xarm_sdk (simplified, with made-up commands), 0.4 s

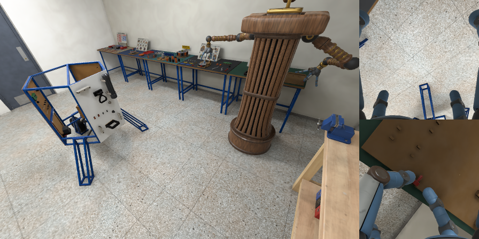R 521 -381 860, 3 43 -90, 100 -7 0, 27, tips 0 -23 178, 144 0 159, 0 24 178, -143 0 160. L 249 867 1042, 0 0 -100, 0 -100 0, 195, tips 0 110 179, 110 0 179, 0 -110 179, -110 0 179. Base. Camera -1886 -206 1759, 62 50 -61, 58 -81 -7
right.set_servo_cartesian([521.3, -381.2, 859.9, -179.9, -25.3, 85.9])
right.set_gripper_position(116)
right.move_thumb(0.0, -22.7, 178.3)
right.move_index(144.1, 0.0, 159.4)
right.move_middle(-0.3, 23.6, 178.5)
right.move_ring(-143.2, 0.0, 160.1)
left.set_servo_cartesian([249.1, 867.4, 1042.4, 180.0, 0.1, 0.0])
left.set_gripper_position(850)
left.move_thumb(0.0, 109.8, 178.8)
left.move_index(109.8, 0.0, 178.8)
left.move_middle(0.0, -109.8, 178.8)
left.move_ring(-109.9, 0.0, 178.8)
base.move(0.0, 0.0, 0.0)

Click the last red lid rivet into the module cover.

right.set_servo_cartesian([521.2, -381.8, 856.6, -180.2, -35.4, 86.0])
right.move_index(146.6, 0.0, 156.9)
right.move_middle(-0.3, 23.4, 178.5)
right.move_ring(-146.9, 0.0, 156.5)
left.set_servo_cartesian([249.0, 867.5, 1042.4, 180.0, 0.1, 0.0])
base.move(0.1, -0.1, 0.0)
